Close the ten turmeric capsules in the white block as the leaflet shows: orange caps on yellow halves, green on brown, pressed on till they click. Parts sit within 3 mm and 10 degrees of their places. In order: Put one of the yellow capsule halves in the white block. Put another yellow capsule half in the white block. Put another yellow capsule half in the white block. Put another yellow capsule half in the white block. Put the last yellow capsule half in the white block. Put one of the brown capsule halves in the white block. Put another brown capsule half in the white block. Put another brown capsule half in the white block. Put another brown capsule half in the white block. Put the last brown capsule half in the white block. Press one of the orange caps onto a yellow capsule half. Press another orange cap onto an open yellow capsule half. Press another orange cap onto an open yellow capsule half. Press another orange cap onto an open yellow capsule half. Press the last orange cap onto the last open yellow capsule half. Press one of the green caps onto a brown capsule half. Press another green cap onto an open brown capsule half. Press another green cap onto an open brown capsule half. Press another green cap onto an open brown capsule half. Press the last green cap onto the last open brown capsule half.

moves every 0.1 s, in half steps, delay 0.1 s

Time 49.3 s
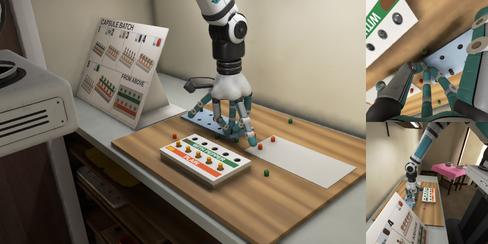C525 R522605462500600500578500562007t500490648i613464629m508510648r493509648l392464633e476460422

Rt500508495i495501504m496495496r504495495l498500499
Rt500512493i494502505m495494495r505494492l502501502
R499496498t500508496i494502505m497496498r504496496l505502504
R499482498i494502505m497496497l506502505
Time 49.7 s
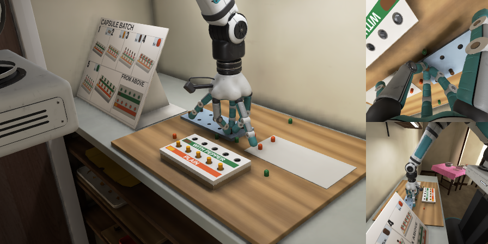C525 R522605462500600500578500562005t500491647i608465633m507509646r494508647l392465633e476460422

R497466497i494502505m497495497l506502504
R484454490i494502504r504494496l505502504
R466450479i494502504l504501503
R446456470i494502504l505502503
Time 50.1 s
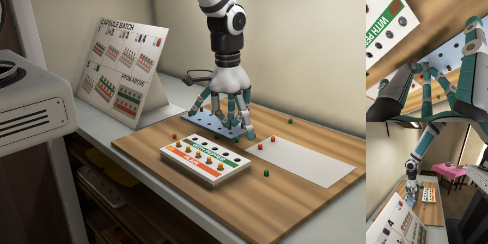C525 R520599462500600500578500562005t500491647i602467638m507510647r494508647l398467639e473456420

R429470464t500508496i493502504m496494497r505494496l501500501
R429484462i493502504m496494496l501500500
R436494466t500508495i493502504l502501501
R451500473i494502503r505493495l502501501
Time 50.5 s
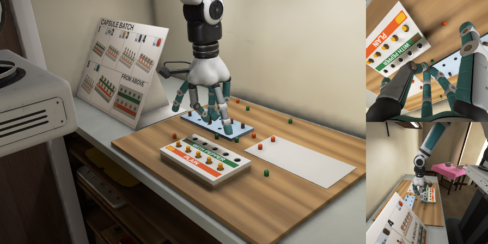C525 R507592455500600500578500562005t500491647i595469642m507510647r494508647l401468641e465446415

R466500481l504501502
R481500487m496493496l504501502
R492500492t500509495l504501502
R497498495l504501502
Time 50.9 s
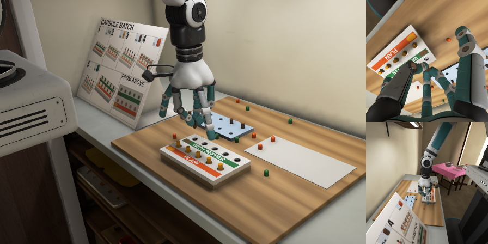C525 R498593451500600500578500562005t500491647i589471645m507509646r494508647l406469643e461443414

hold
hold
Rl502501501
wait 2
R500510498
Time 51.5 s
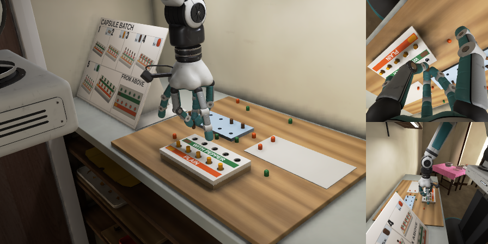C525 R498593450500600500578500562005t500491647i589471645m507509646r494508647l410471645e461442414

R500520498
R499526498
R499526498
R499524498
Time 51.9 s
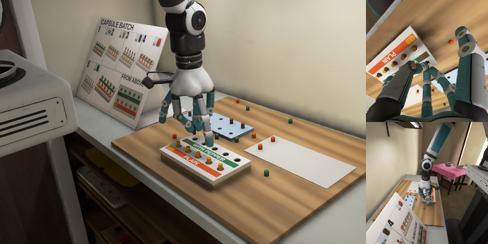C525 R498597451500600500578500562005t500491647i589471645m507509646r494508647l410471645e463445416

R500520498
R500516498
R501510496
R499504496
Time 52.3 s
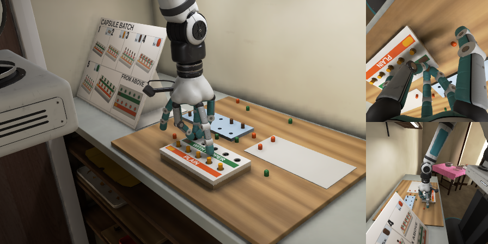C525 R498602451500600500578500562005t500491647i589471645m507509646r494508647l410471645e465448418

hold
R499500498
hold
Rt500507496m497495497r504495497
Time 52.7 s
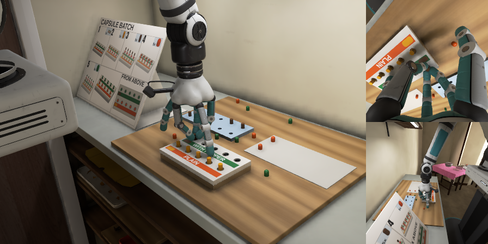C525 R498602451500600500578500562005t500491647i589471645m507509646r494508647l410471645e466448418

Rt500502499m499498499r501498499
R499498498t500499500m500501500r500501500
hold
R499496498t500499500m501501500r500501500
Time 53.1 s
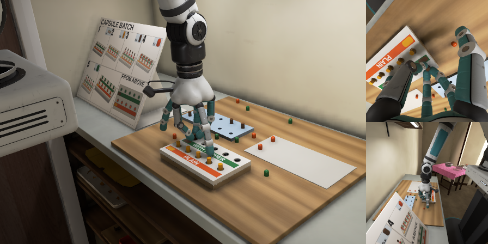C525 R498602451500600500578500562007t500489647i589471645m508510647r493508647l410471645e466448418

Rr499501500
R499494496t500497500m502502500r498503500
R501486496t500494499i508497496m503504499r497505499l492498496
R500474498i515495491m502504500r497504500l487496492
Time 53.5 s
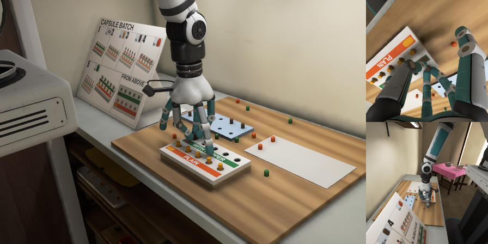C525 R498601450500600500578500562011t500487647i589471645m509512647r492510647l410471645e465448418

R504468501t500497500i518494489m501502500l486495491
R513470505i514496490l488496491
R540480520500498500500i510497492l489496491
R565492535500494500500l492497493
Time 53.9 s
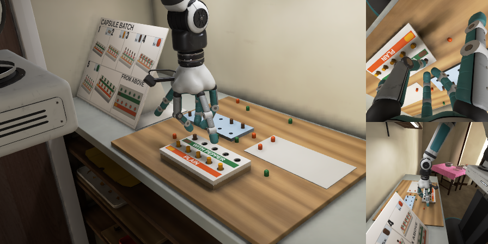C525 R502595453500600500578500563018t500483647i608465634m510514646r490513647l393465634e464445416

R585500546500492500500i506498494
R593502550500494500500i504499496l497499498
R585502546500494498500
R571502538500494498500i502499498
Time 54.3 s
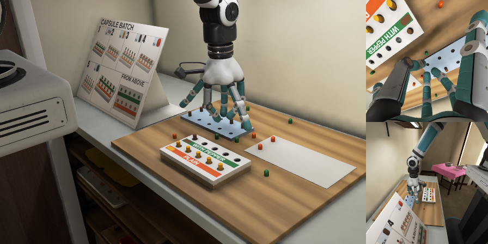C525 R519595463499600500575501566018t500483647i609465633m510514646r490513647l387463629e470452419

R553500528
R536498519502498499500
R520498509i504499496
R510500502500498500500
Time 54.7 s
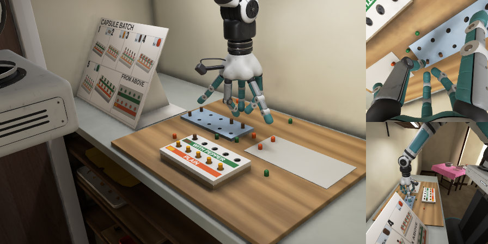C525 R530596469500600500573500568018t500483647i609464633m510514646r490513647l387463629e476460422

hold
Ri502499498
hold
hold
Ri504499496
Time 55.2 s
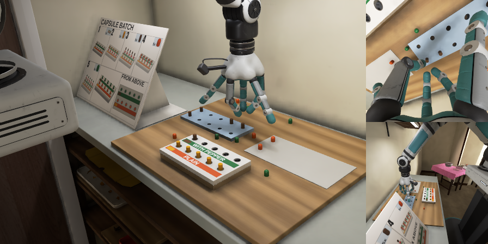C525 R530596469500600500573500569018t500483647i609465633m510514646r490513647l387463629e476461422

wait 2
R499508498i502499498
R499520498
R499526498
R499526498i504499496
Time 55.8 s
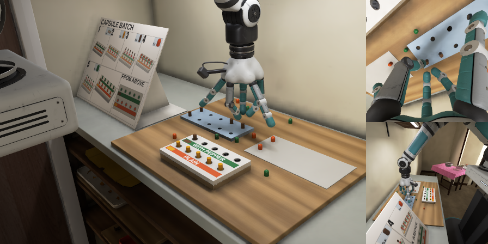C525 R530600469500600500573501569018t500483647i609464633m510514646r490513647l387463629e477463423

R500522498
R499520498t500502500m499499500r501499500
R499516498t500505500m497497500r503496500
R500510498t500505500
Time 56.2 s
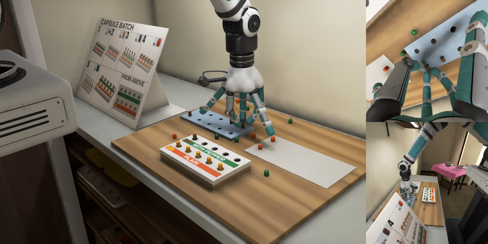C525 R530604469500600500573501569017t500484647i609465633m510514646r490513647l387463629e478465424

Rt500505500m497496500r504496500
R499500496t500505500m497496500r504495500
Rt500505500m497496500r504495500
Rt500501500m498497500r501499499
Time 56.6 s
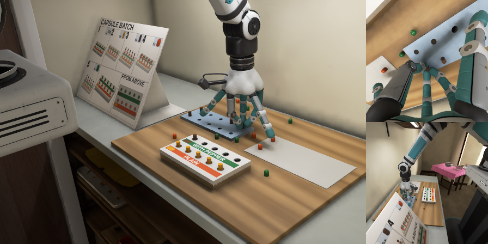C525 R530605469500600500573500569006t500490648i609465633m507510647r494509648l387463629e479466424

Rt500504497i503499497m498497498r503496497
Rt500508495i501500499m497495496r504494495l503501503
R500496498t500509494i497501502m496495495r505493495l506502505
R500482498t500507496i495502504m497496497r504495496l506502505
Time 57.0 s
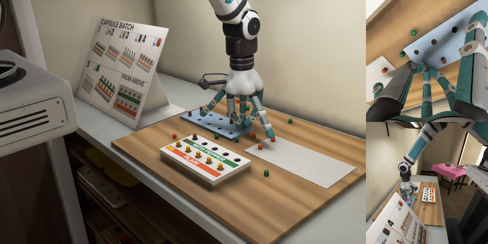C525 R530605469500600500573500569005t500490647i608465634m507509647r494508647l389463630e479466424

R497466495i496501503l506502505
R480454481500502500500i498500501l506502505
R462448462500504500500i499500500l506502505
R439456439500506500500m496495497l506502504
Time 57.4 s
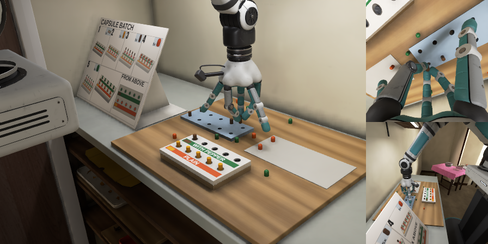C525 R527598466500600500573500568005t500490647i599468641m507510647r494508647l396466637e476461422

R421470420500508500500t500507496l504502503
R419484420500508500500i503499498m496495496r504494496l503501502
R429494429500508500500t500508495m496494496r505494496l504501502
R446500445m495494496l503501502
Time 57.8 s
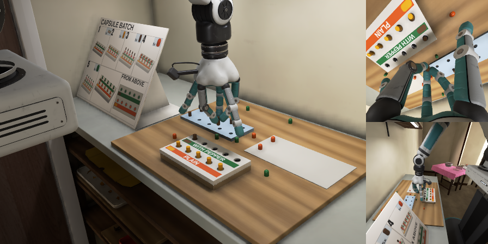C525 R511592451501600500577499564005t500490647i596469642m507509646r494508647l401468641e468447414

R460500461500504502500l503501502
R477500476t500509495r505493496l503501502
R489500487l501501501
hold
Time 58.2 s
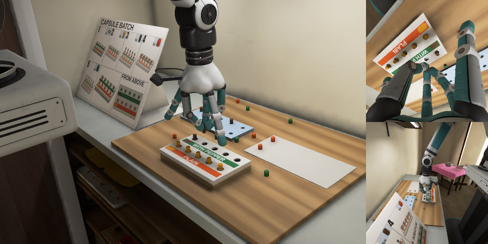C525 R504593444500600500579500562005t500491646i597468642m507510646r494508647l405469643e464442410

R499498498r505493495l499500499
Rl498499499
hold
Rt500508495l501500500
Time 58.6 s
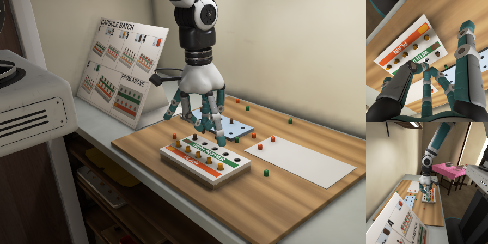C525 R504593443500600500579500562005t500491646i597468642m507509646r494508647l403468642e464442410

Rl498499499
hold
hold
R499508498
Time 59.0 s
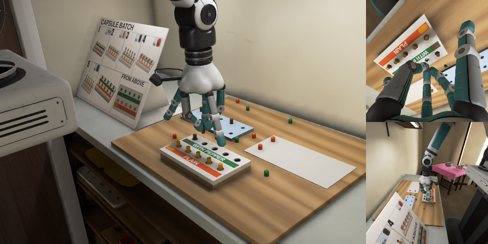C525 R504593444500600500579500562005t500491646i598468642m507509646r494508647l404469642e464442410

R499520498
R500526498
R500526498
R499524496
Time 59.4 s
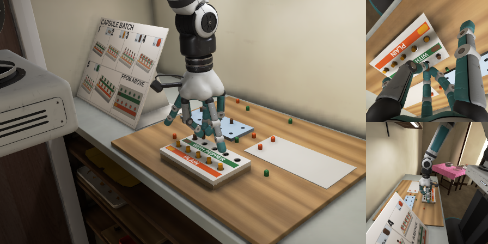C525 R504598444500600500579500562005t500491646i598468642m507509646r494508647l403468642e467446413

R499520496
R500516498
R500510498
R499504498
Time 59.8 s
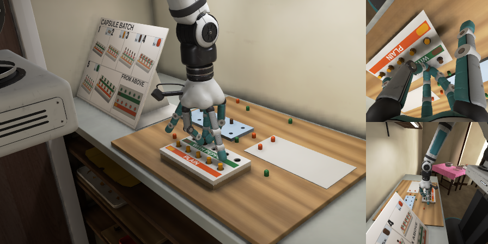C525 R504602443500600500579500562004t500490646i598468642m507509646r494507647l403468642e469448414

hold
hold
R499500498t500504498i501500499m497497498r503497498l499500499
R499498498t500499500i501500500m500499500r500499500l499500500
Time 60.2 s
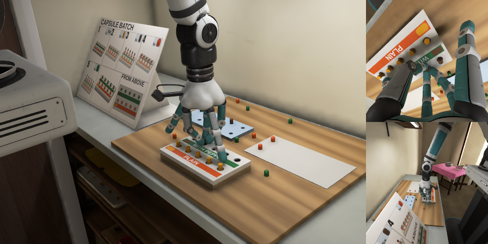C525 R504602443500600500579500562004t500490646i598468642m507509646r494508646l403468642e469448414

Rm500501500r500501500
R499496498m501501500r499501500
Rt500500499
R499494498t500499500m501501500r499501500
